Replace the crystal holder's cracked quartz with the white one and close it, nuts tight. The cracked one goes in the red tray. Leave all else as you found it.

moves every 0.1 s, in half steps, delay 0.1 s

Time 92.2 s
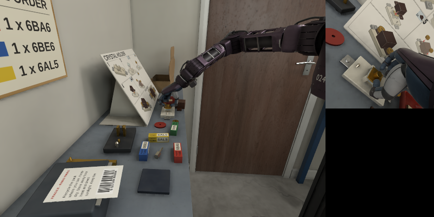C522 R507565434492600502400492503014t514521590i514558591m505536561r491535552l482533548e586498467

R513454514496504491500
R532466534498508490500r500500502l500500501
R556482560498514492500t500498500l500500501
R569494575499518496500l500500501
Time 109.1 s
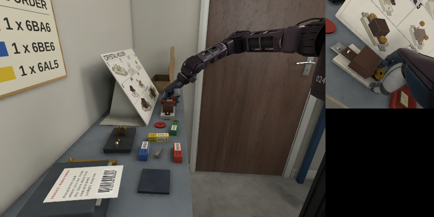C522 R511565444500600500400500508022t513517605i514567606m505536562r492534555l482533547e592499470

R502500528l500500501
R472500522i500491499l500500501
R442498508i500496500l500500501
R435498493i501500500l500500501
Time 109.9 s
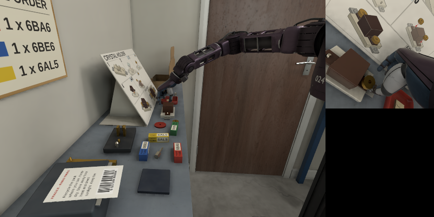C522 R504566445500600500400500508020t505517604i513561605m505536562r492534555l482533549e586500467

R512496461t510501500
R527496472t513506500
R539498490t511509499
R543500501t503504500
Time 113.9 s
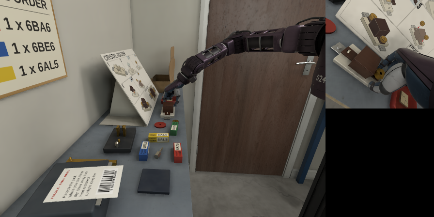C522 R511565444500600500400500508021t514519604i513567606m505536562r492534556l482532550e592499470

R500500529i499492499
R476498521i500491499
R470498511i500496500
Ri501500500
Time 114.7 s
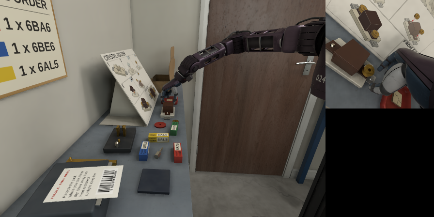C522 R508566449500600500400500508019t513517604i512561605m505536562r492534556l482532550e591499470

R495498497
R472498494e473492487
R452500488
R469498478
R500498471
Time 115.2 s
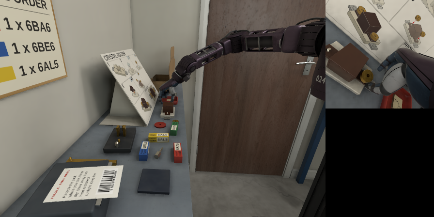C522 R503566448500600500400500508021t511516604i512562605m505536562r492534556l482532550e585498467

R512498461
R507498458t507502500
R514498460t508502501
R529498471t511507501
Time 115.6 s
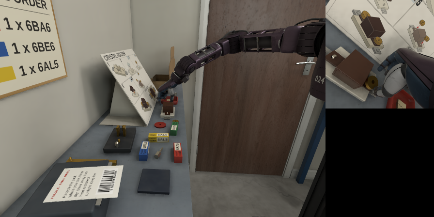C522 R504566443500600500400500508026t504511604i512562605m505536562r492534556l482532550e585499467

R538498488t511510500
R541500499t504504500
R528498515
R512500526t499499500
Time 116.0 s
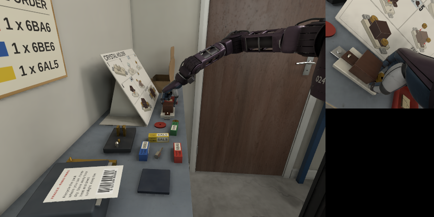C522 R511566440500600500400500508018t515519604i512562605m505536562r492534556l482532550e590499470

R511500532t498498500
R517500533t498498500i500495500
R500498529i500493500
R472498520i500491500
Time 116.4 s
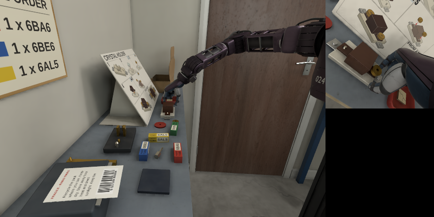C522 R512566446500600500400500508021t513518605i512566606m505536562r492534556l482532550e594499471

R442498506i500496500
R435500493i500501500e447496472
R465500481
R502498471
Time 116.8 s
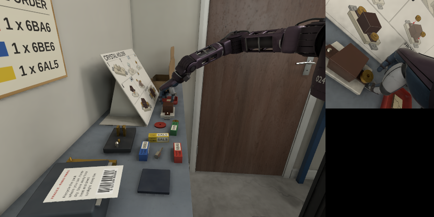C522 R503566448501600500400501508021t511515605i513560606m505536562r492534556l482532550e585498467

R512498463t503503500
R507498458t506502500
R512496463
R529496471t511506500
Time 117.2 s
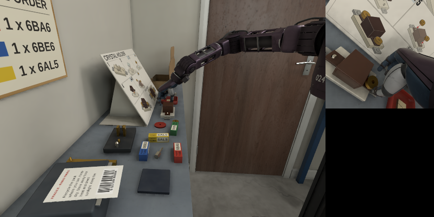C522 R504566443500600500400500508026t503511604i513561606m505536562r492534556l482532550e585499467

R540498487t512510500
R543502499t504504500
R528500515
R512498526t498499500
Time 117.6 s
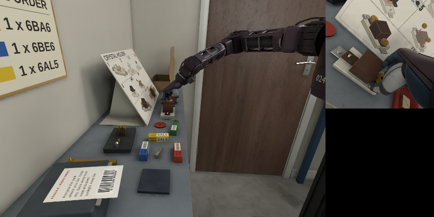C522 R511566440500600500400500508018t516519604i513563606m505536562r492534556l482532550e590499470

R511498532
R517500533t497499500i499495499
R500500529i499493499
R472498522t499499500i500491499
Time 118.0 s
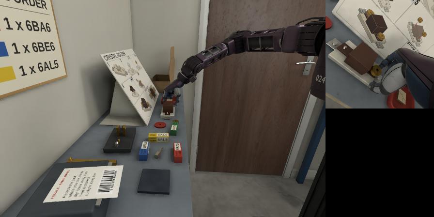C522 R512566446500600500400500508021t513518604i512566606m505536562r492534556l482532550e594499471

R442498506i500496499e452496477
R435498493i501500500e443494471
R465498481i500502500
R502498471i500502501
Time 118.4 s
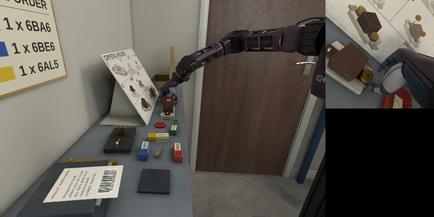C522 R503566448501600500400501508020t511516604i513560605m505536562r492534556l482532550e585498467

R512496463
R507498458t507501501
R512496463t508501501
R529496471t511506501
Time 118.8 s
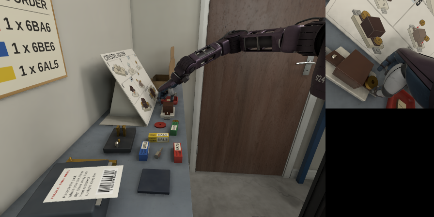C522 R504566443500600500400500508026t504511604i513562606m505536562r492534556l482532550e585499467

R540498487t511509500
R541500499t504504500
R528500515
R512500526t498500500
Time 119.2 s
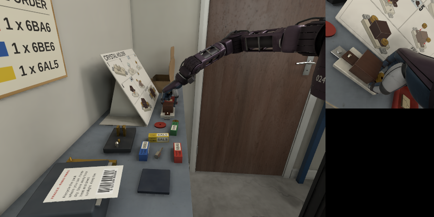C522 R510565440500600500400500508019t515518605i513563606m505536562r492534556l482532550e590499470

R511500532t498499500
R517500533t497499500i499495499
R502500528i499493499
R476498523t499499500i500491499
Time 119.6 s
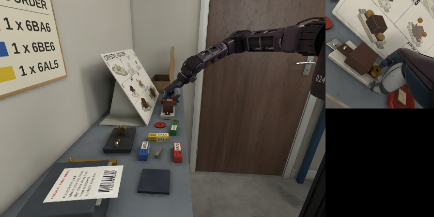C522 R512566446500600500400500508020t513518605i512565606m505536562r492534556l482532550e594499471

R470498511i501496500
Ri501500500
R498498498i500502500
hold
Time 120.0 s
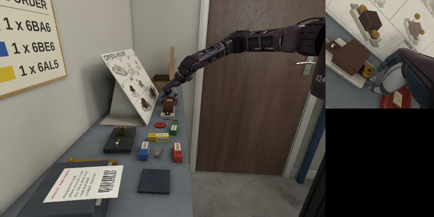C522 R508566449500600500400500508018t512517605i513560605m505536562r492534556l482532550e591499470

hold
R499500478500484500500
R498500460500468500500t500502500e487492495
R498500464500448500500t501507499i501495499m500500499r500500499l500500499
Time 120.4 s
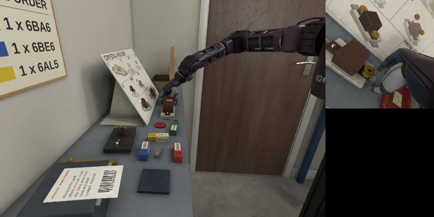C522 R508566447500600500400500502019t512517605i513561605m505536562r492534556l482532550e590498469

R500498482500440500500t500506500i500496500m500501500r500501500l501500500
R502496498500456502500t500505500i500496500m500500501r500501500
R500496500500480502500t500499500m500500501r500500501
Ri500496501
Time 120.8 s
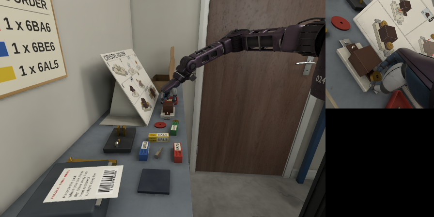C522 R508565443500600500404500471013t513521605i513558605m505537562r492534555l483532550e589497469

Ri500496500
R502500498500502500500i500495500
Rt500506499i501494498r500500499
R503500497500502500500t501515497i502487496m500500497r500500498l500500498
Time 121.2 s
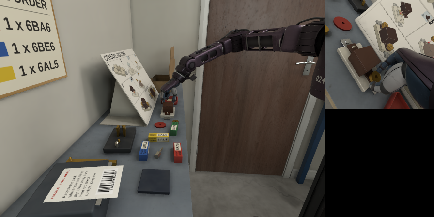C522 R508565443500600500404500471014t513520605i513555606m505536563r492534556l483532550e589497469

R503500497500506500500t501517496i502485495r500500497
R503500497500528500500i502485495
R503500497502552498500t502517495i503483494m500500497r500500498l501500498
R501498496502570500500t503519494i504480493r500500498
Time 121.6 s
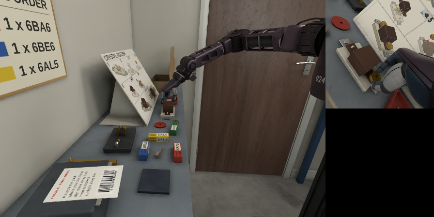C522 R508566444500600500402500482010t511523604i513554605m506537560r492534553l482532548e589497469

R500498498500578502500t504521493i504478491m500500497r500500498l501500498
R500498498500574502500t505523491i503476489m500500497r500500498l500500498
R502498498500566502500t507525490i501475488r500500498l500500498
R502498498500542500500t509522492i500479491m500500498r500500498l500500498
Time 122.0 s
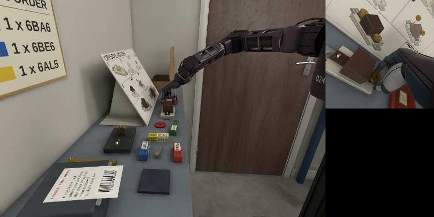C522 R508566443500600500404500530008t508524604i517553605m506537556r492533551l483533546e586499467

Rt510514496i499487495m500500498r500500498
Rt510511497i500490497m500500498r500501498l500501499
R502498498t509515496i502488497m500501498l500501499
Rt507518495i502485495
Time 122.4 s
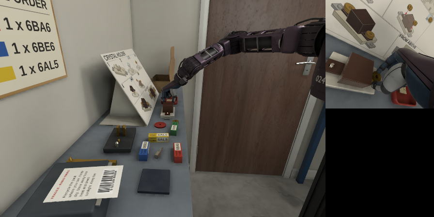C522 R508566444500600500409500542010t511523604i513553605m506537554r492534549l482533544e585500467

Rt506520493i503482493r499501499l500501499
Rt507522492i504479492
Rt506525490i504477490
Rt507526490i503476490r500501499l500501500
Rt503513496i498487495
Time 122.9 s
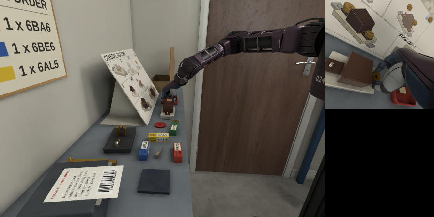C522 R508566444500600500409500542009t513523604i517553605m506538553r491535548l482534543e585500467

Rt499500500i498500500r500499500l500499500
Rt500498500i500502500r500499501l500499500
R501498496500498500500t500496500i500504500
R502498498500476500500t501500500i501500500e509490506
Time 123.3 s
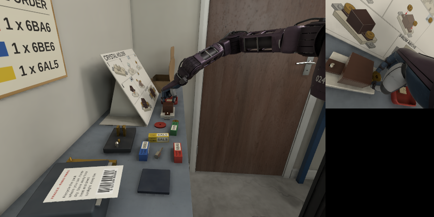C522 R508565443500600500409500541013t512521604i514555606m506538553r492534548l482534543e585500467

R502500498500438500500t500498500i500502500
R502500500500414500500i499503500m500499504r500500502l501499503
R504500499500412500500t500498500e517484511
R502498500500420502500t501501500i499501500m500499506r500500505
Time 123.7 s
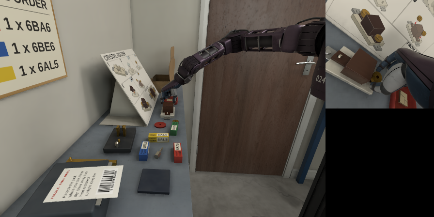C522 R508566443501600500400501503016t512519604i514558605m506537555r492534549l482533544e589497469

R498496500500442502500t501505500i499496500m500500507r500499506l500500505
R498496500500470502500
Rt500505500i499495500r500500503
R502498498500500500500t500499500i500494500
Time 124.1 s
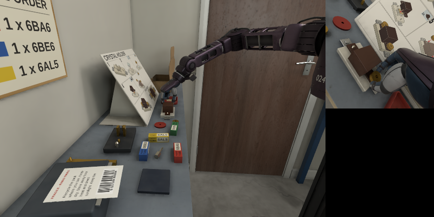C522 R508565443500600500404500471012t513521605i513556606m506536562r492533555l482533549e589496469

R502500498500502500500t500501500i500498500
Rt501512497i502488496m500500499r500500499l500500499
R503500497500502500500t502523493i504480492m500500497r500500497l500500498
Rt503528489i505475488l501500498
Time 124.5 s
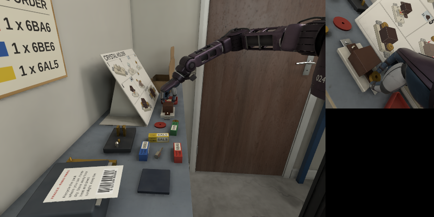C522 R508565443500600500404500471010t513522605i513553605m506537562r492534555l482533550e589496469

R503498497500518500500m500500497l501501498
R503498497502544500500t503527489i503474488m500500497r500500498l501501498
R502498498502566500500r500500498
R502498500500576500500m500500497r500500498l500500498
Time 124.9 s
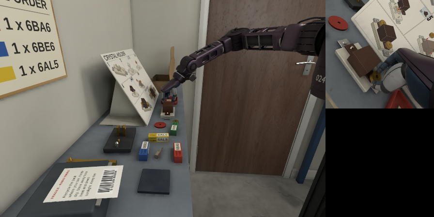C522 R508566443500600500401500489008t510524604i514554605m506537558r492534552l482534547e588496469

R500498500500576502500t508526490r500500498l500500498e479502490
R500498500500572502500
R500498500500552502500t511526490m500500498r500500498l500500498
R502498500500528500500
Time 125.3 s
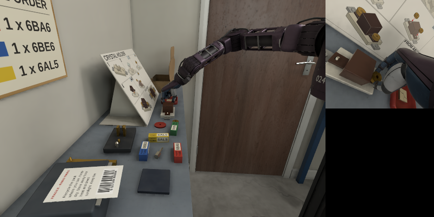C522 R508566443500600500406500535008t507524604i516553605m506537556r492534550l482534545e585497467

Rt513527489i502475488m500500498r500501498
hold
Rt514527489m500501499l500501499
hold
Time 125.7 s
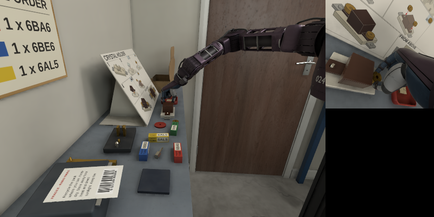C522 R508566443500600500409500542008t507524604i515553605m506537554r492534548l482534544e584497466

Rt515527489m500501499r500501499
hold
hold
R502498498500494500500t510520493i501482493
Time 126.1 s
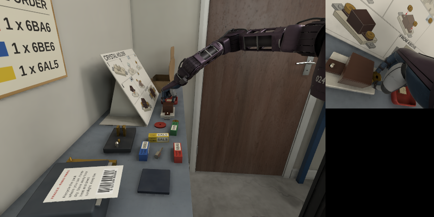C522 R508566444500600500409500542009t509523604i515553605m506538553r492535547l482535543e584497466

R502498498500490500500t503506499i500495499
R502498498500486500500t500499500i501501500
R502498500500486500500t500497500i501503500
R502498500500486500500t501495500i501505500m500500501r500500501
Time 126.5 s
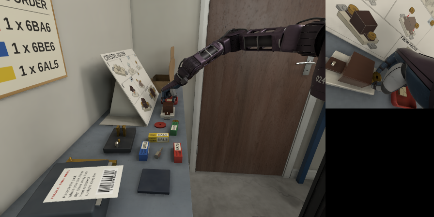C522 R508565443500600500406500535012t509522604i515554606m506538553r492535547l482535543e585497467

R502498498500490500500t502493500i499508500m500499504l500499501
R502498498500494500500t503496500i499506500m500498506r500499505l500498505
Ri498503500m500499506r500499504l500499503
Rt502501500m499500505l500499502
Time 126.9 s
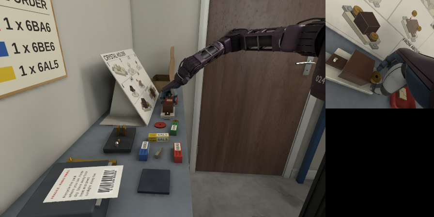C522 R508565444500600500404500529021t511516604i514562606m506536557r492535550l482533545e586497467

Rm499500504r500500502l500500501
hold
R502488498l501500501
R502470498r500499503l501500503
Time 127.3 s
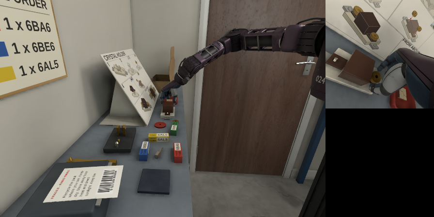C522 R508565444500600500404500529020t512517604i513562606m505536562r492534553l482533547e586497467

R502456491500498500500t500498500i500501500r499500502l500500501
R504452483l500500501
R508460459500494500500r500500501l500500501
R513476426500488500500
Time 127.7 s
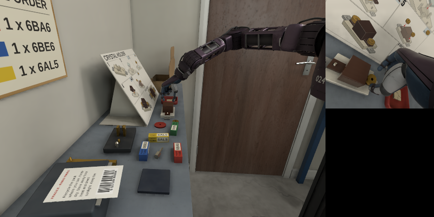C522 R508558442500600500404500528021t512516604i513563606m505536562r491534555l482533549e587494468

R517492396500482500500e472492483
R522500381500480500500e462492477
R522500383500482500500e457494472
R521500387500482500500e452498465
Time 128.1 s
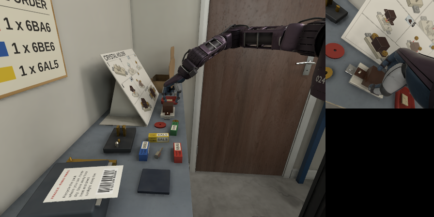C522 R511556423500600500401500517022t512515604i513563606m505536562r492534556l482533550e580493464

R517508408500486500500
R511526438500490500500
R507540468
R503542487
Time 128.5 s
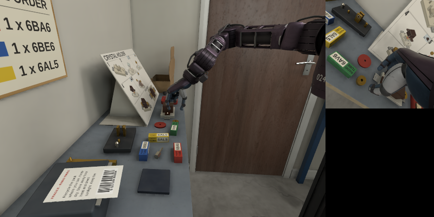C522 R514559407500600500400500509022t512515604i513563606m505536562r492534556l482533550e573495459

R501532496500498500500
R502518498
hold
hold
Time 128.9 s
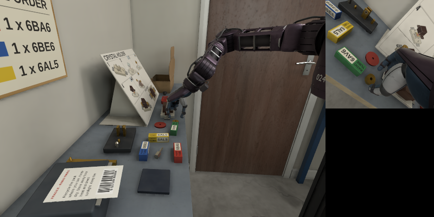C522 R514564406500600500400500508022t512515604i513563606m505536562r492534556l482533550e573497458

hold
R502510498
R502522498
R502528498
R502524498t501505500i500494500
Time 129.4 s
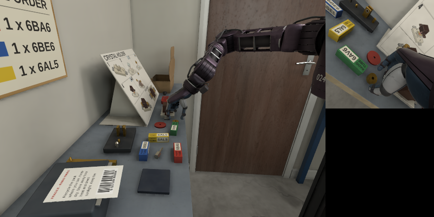C522 R514567406500600500400500508022t512515604i513563606m505536562r492534556l482533550e572499458

R502516498
R502506498500502500500t501505500i500494500
R502500498500500500500t500504500i500493500
Rt500504500i500493500
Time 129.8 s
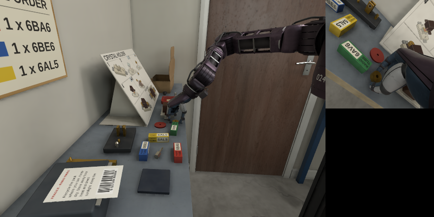C522 R514570406500600500400500509014t513520604i513557606m505536562r492534556l482533550e572501457

R502500498t499504500i500493499
Rt500501500i500496499
Rt500506498i501492497m500500499r500500499
Rt501511497i502488496m501500497r500500497l500500498
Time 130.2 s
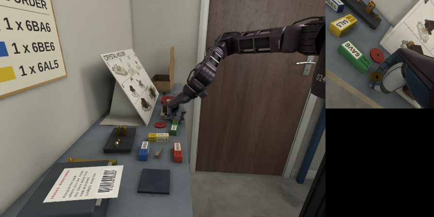C522 R514570406500600500400500508012t513521605i513554606m505536562r492534556l482533550e572501457

Rt501513497i502487496l501500498
Rt501513497m500500497
Rm500500497r500500498l501500498
R502490498r500500498
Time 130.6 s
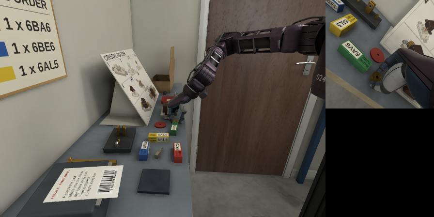C522 R514570406500600500400500508010t513522604i513553605m505536559r492534553l483533548e572501457

R502474498m500500497r500500498l500500498
R500456500500498500500e506472507
R499442504500496500500m500500497r500500498l500500498e511464512
R495448513500486500500
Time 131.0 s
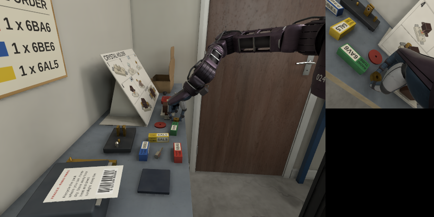C522 R514565406500600500400500507010t513522604i513553605m506536555r492534551l482533546e573497459

R489468523500474500500
R482488532500466500500m500501499r499501498l500501499
R481496537500462500500
R481498537500460500500
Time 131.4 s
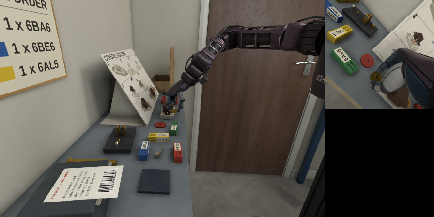C522 R511559411500600500400500490011t513522604i513553605m506537553r492534549l482534544e578493462

R483498534500460500500
R481498535500462500500r500501499l500501499
R481498535500462500500e507482503
R484504530500468502500
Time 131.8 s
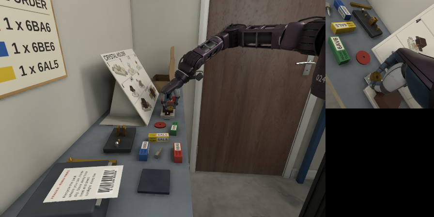C522 R508559418501600500406501465011t513522604i513553605m506537553r491535548l482535543e580491464

R490512519500478502500
R496518509
R500520500
R502516498
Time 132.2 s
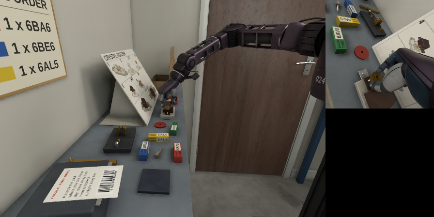C522 R506562422500600500412500453011t513522604i513553605m506537553r492535547l482535543e580492463

hold
R502502498
hold
R503500497500498500500
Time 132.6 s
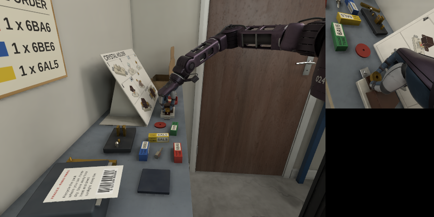C522 R506564422500600500412500453011t513522604i513553605m506537553r492535547l482535543e579493463

hold
R502498500
hold
hold
